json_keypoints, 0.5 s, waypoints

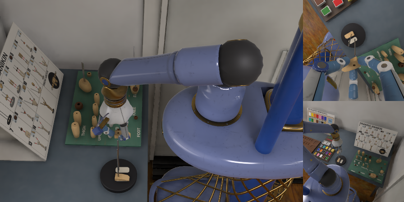R 365 110 228, -3 -3 -100, 50 -87 1, 21, tips 0 -17 146, 16 10 147, -18 10 149. Base. Camera 315 808 1160, -4 -66 -75, -100 1 5
{"arm": {"points": [369.0, 112.8, 347.9, 354.7, 127.5, 227.9, 375.2, 91.9, 228.1], "thumb": [0.0, -16.9, 146.2], "index": [15.6, 9.7, 147.0], "middle": [-17.8, 10.0, 149.0]}, "base": [0.0, 0.0, 0.000]}

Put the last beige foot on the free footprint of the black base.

{"arm": {"points": [366.3, 117.7, 310.2, 360.5, 120.9, 189.7, 374.4, 98.7, 191.3], "thumb": [0.0, -12.8, 144.5], "index": [12.1, 7.7, 145.7], "middle": [-13.9, 6.8, 147.2]}}
